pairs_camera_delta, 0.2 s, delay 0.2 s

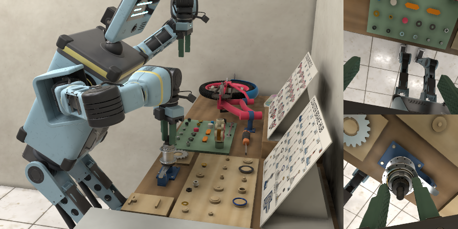R -11 81 1330, 1 95 32, 58 26 -77, 33. L 53 -260 1644, 1 95 32, -25 31 -92, 110. Base. Camera 627, -1 -95 -32

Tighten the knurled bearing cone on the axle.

R: position x=+0 y=+0 z=+0 rotation rx=+0.0 ry=-2.3 rz=-0.8 grip=-33 | L: position x=+0 y=+0 z=+0 | base forward=+0 left=+0 turn_left=+0.0
